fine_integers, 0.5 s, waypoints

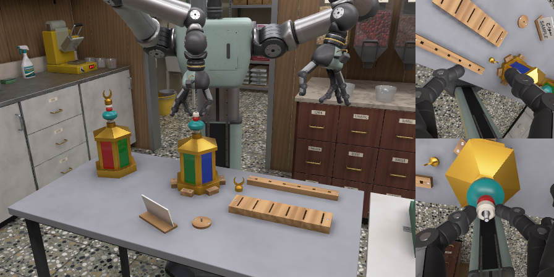R 404 -33 1121, 0 -2 -100, -6 -100 2, 19, tips 0 -18 145, 23 80 144, 0 19 146, -23 79 145. L 515 336 1214, 21 -33 -92, 19 -91 37, 48, tips 0 33 145, 23 -103 129, 0 -32 147, -23 -102 129. Base. Camera 1613 141 1489, -93 -10 -36, -10 99 -2
40405,-3305,112066,31208,-992,-28,1908,0,-1815,14451,2303,8025,14425,0,1863,14648,-2303,7922,14490,51476,33630,121379,27499,3244,2511,4765,0,3331,14493,2303,-10261,12918,0,-3204,14663,-2303,-10208,12931,0,0,0

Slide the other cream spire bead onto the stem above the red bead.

40489,-3427,114153,31217,-994,-40,3163,0,-2621,14458,2303,8797,14024,0,2554,14660,-2303,8722,14090,48547,24642,110588,29037,549,1393,5631,0,3793,14493,2303,-10199,12938,0,-3620,14661,-2303,-10141,12989,-10,1,3
